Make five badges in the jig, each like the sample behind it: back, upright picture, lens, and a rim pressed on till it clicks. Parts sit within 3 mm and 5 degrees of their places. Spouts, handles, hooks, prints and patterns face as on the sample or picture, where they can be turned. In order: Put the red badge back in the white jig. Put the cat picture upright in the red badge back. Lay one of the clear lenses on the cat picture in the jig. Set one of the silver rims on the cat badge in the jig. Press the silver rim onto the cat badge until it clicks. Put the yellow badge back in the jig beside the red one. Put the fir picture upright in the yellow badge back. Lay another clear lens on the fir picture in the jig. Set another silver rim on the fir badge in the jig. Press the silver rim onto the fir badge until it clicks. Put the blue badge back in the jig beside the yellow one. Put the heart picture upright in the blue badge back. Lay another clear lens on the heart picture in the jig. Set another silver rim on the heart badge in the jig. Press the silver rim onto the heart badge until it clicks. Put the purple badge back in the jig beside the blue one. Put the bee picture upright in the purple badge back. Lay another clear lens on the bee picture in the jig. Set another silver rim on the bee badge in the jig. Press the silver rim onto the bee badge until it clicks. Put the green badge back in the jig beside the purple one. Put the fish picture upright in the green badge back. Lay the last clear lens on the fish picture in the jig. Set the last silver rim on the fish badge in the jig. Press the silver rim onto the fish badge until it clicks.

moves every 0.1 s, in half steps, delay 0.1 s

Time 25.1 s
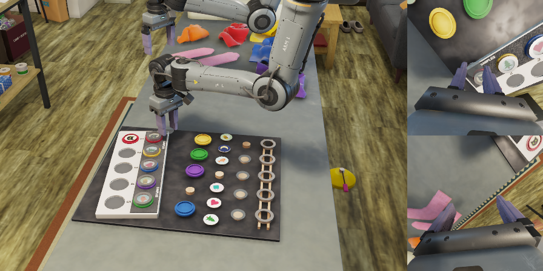C533 R460655621500600500431500428094e545627627 L469696556500600500428500430037e540631506

L396508506
L408514504
L436522503
L465528502
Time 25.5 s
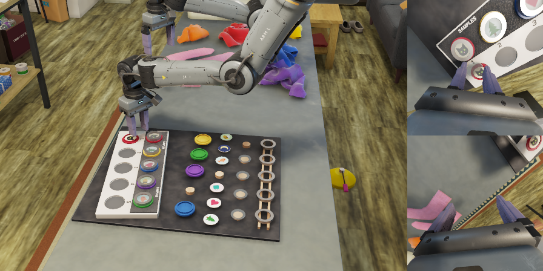C533 R459655621500600500431500428094e545627627 L443698557500600500428500430037e520623514

L485524501
L496514499
L500508500
hold
